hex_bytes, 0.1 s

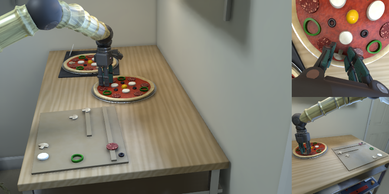R -197 681 1589, 0 100 0, -31 0 -95, 36. Camera 715, 0 44 90, 100 1 0

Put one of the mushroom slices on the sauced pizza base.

800800800800800800943
